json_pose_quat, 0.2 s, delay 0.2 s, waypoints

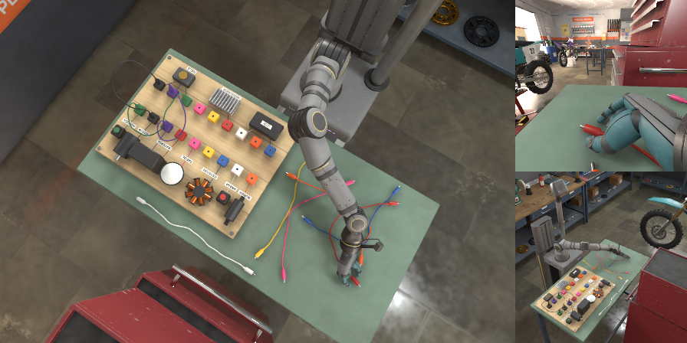R 576 420 -1, 19 68 -71, 96 -27 0, 17, tips 12 19 105, 13 60 106, 6 36 62. Base. Camera 685 124 1159, -20 -12 -97, -53 85 0
{"arm": {"position": [0.576, 0.420, -0.001], "rotation": [0.231, -0.737, -0.557, -0.304], "gripper": 0.017, "thumb": [0.012, 0.019, 0.105], "index": [0.013, 0.060, 0.106], "middle": [0.006, 0.036, 0.062]}, "base": [0.000, 0.000, 0.000]}

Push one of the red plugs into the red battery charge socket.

{"arm": {"position": [0.576, 0.420, -0.004], "rotation": [0.230, -0.738, -0.558, -0.302], "gripper": 0.016, "thumb": [0.013, 0.019, 0.104], "index": [0.013, 0.060, 0.105], "middle": [0.005, 0.037, 0.062]}}
